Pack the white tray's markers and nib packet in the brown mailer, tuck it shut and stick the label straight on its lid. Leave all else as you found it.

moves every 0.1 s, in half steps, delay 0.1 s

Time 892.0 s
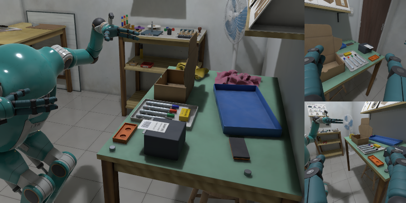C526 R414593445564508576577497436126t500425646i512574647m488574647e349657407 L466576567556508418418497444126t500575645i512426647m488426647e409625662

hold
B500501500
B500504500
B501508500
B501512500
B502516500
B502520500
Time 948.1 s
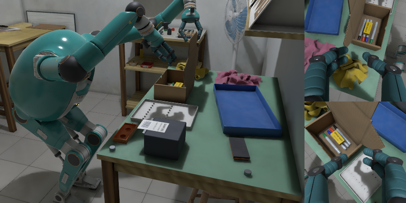C526 R514588526549583525560489421027t500478644i512523646m488522646e433581478 L548584601500584445400504507030t500524646i512477647m488477647e501582665

R521480460497466507500t500508498i500494499m500494499 L520494472507514496500
R528482462497466507500t500494503i500503502m500504502 L517498472506514498500
R531486467496466505500t500495502 L513502470506514498500
R533490473496466505500 L512506468507514496500
R537494487496466505500i500502500 L510506467507514496500
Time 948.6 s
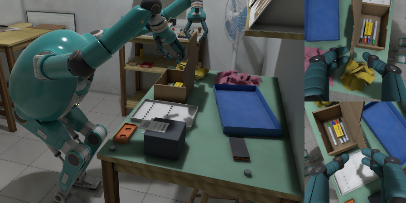C526 R521584517535586537581491442027t500477645i512522647m488522647e440579484 L552583593495586450402506520030t500524646i512477647m488477647e500575652

R540500502498468504500t500499500 L507508471506512498500
R540508517498472504500 L505506482
R535510525495476503500 L501500494502502499500
R521506517496486501500 L501500502
R506502506
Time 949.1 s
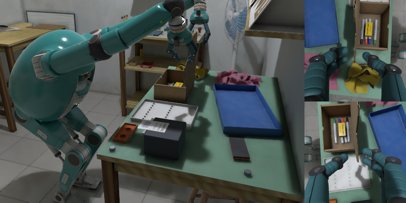C526 R530585521520588543594494467030t500476646i512523646m488523647e454569508 L553585589492588453404506527030t500524646i512477647m488477647e495568638

hold
hold
R506516506t500505500i500496500m500495500 L500518493t500495500i500504500m500504500
R509532511i500495500 L498536487t500494500i500505500m500505500
R510538512t500505500m500494500 L497544485t500494500
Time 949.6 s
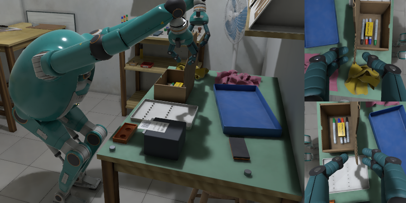C526 R531589521521588542594494467024t500479646i512521646m488520647e454573506 L553589587492588454404506527024t500521646i512480647m488480647e498573641

R509534511t500505500i500495500m500494500 L495538484t500494500i500505500m500505500
R504520507t500505500i500495500m500494500 L496522491t500494500i500505500m500505500
Rt500505500i500495500m500494500 L499508498t500494500i500505500m500505500
Rt500505500i500495500m500494500 L500500500499500498500t500494500i500505500m500505500
R500500500t500505500i500495500m500494500 Lt500494500i500505500m500505500
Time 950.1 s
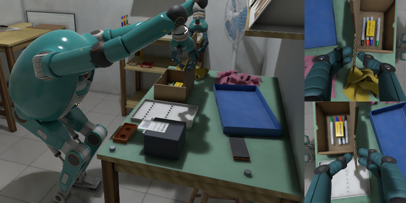C526 R533593523521588542594494467012t500485646i512515646m488513647e454576504 L552594585493588453404506527011t500513646i512486647m488486647e500579644

Rt500505500i500495500m500494500 L500500500t500494500i500505500m500505500
Rt500505500i500495500m500494500 Lt500494500i500505500m500505500
Rt500505500i500495500 Li500505500m500505500
R498500501500502500500t500501500i500495500m500499499 L500500500500496500500t500498499i500501500m500501500
R495502503502516503500t500504498i500498499m500495498 L496502501501484504500t500491495i500507497m500507497
